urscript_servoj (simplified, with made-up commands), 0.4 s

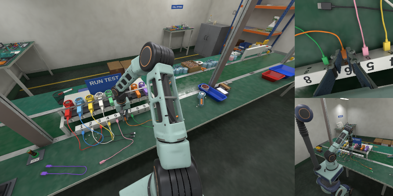R joints 20 48 31 101 -36 40 32, 536 33 42, 2 0 -100, 0 100 0, 15. Torso joints 324. Base. Camera -6 99 717, 67 -32 -67, -43 -90 0
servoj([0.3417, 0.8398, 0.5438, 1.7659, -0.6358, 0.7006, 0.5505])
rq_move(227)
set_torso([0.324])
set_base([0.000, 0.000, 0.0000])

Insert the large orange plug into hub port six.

servoj([0.3345, 0.8640, 0.5435, 1.7146, -0.6337, 0.7170, 0.5361])
rq_move(242)
